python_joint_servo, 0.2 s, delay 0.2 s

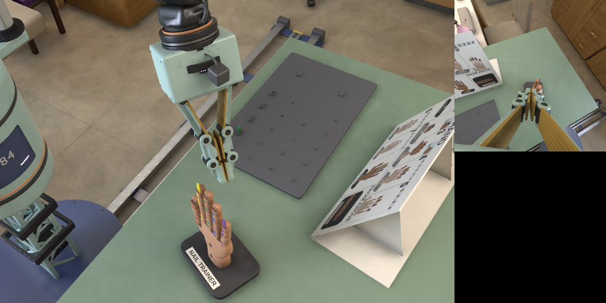R joints -20 27 130 -61 19 111, 658 131 289, 31 -19 -93, -53 -85 0, 1. Torso joints 235. Base. Camera 972 -275 968, -37 51 -78, 84 55 -5
arm.servo_j([-0.357, 0.475, 2.270, -1.068, 0.333, 1.930])
arm.gripper.move(0.001)
torso.move(0.235)
base.move(0.000, 0.000, 0.000)

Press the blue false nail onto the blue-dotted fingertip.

arm.servo_j([-0.239, 0.462, 2.307, -1.317, 0.227, 1.905])
arm.gripper.move(0.000)
